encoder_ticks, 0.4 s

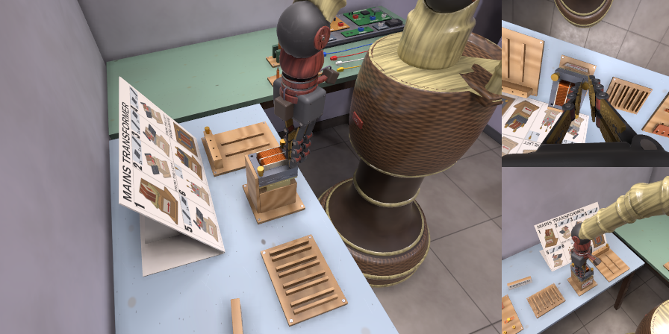R joints -27 9 36 96 -1 40 2, 495 238 181, 0 -1 -100, -43 90 -1, 13. Torso joints 250. Base. Camera 669 705 680, -11 -67 -73, -97 22 -6
1736,2149,2454,3136,2038,2499,2074,13,250,0,0,2048

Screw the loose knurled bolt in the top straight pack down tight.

1735,2147,2456,3137,2039,2495,2719,8,250,0,0,2048
